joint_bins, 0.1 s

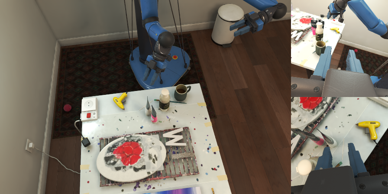R joints 37 2 120 -31 -95 44, 352 -562 952, 0 -64 -77, -100 1 0, 35. L joints -16 53 38 75 -109 -93, 566 -132 1076, -55 -80 -25, -83 56 0, 33. Torso joints 680. Camera 772 -1049 1886, -34 37 -86, 78 62 -5

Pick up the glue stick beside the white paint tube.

128 128 128 128 128 128 95 128 128 128 128 128 128 90 121
